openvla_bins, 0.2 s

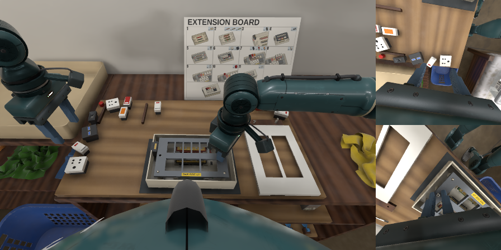R 96 80 501, -1 66 75, -60 59 -53, 16. L -298 8 447, 0 66 75, -10 74 -66, 58. Base. Head 0 49. Camera 505, 0 -66 -75

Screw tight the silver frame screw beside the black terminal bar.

128 128 128 128 163 165 0 128 128 128 128 128 128 135 128 128 128 128 128
